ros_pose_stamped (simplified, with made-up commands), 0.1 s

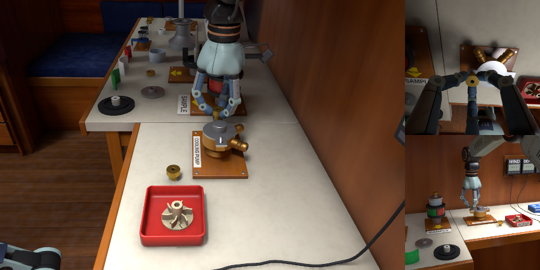R 600 15 90, -1 0 -100, -60 -80 0, 20, tips 0 -18 146, 15 9 146, -17 9 146. Camera 436 -530 410, 19 80 -56, 98 -22 2
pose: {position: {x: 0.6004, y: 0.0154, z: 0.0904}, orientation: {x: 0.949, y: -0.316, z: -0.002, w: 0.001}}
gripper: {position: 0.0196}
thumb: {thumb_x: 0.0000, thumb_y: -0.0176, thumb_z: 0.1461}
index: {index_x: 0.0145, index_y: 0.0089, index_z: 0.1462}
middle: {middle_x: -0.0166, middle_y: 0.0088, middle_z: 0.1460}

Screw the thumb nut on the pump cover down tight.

pose: {position: {x: 0.5997, y: 0.0162, z: 0.0916}, orientation: {x: 0.849, y: -0.529, z: -0.005, w: 0.004}}
gripper: {position: 0.0050}
thumb: {thumb_x: 0.0000, thumb_y: -0.0057, thumb_z: 0.1402}
index: {index_x: -0.0015, index_y: 0.0000, index_z: 0.1372}
middle: {middle_x: -0.0016, middle_y: -0.0005, middle_z: 0.1379}
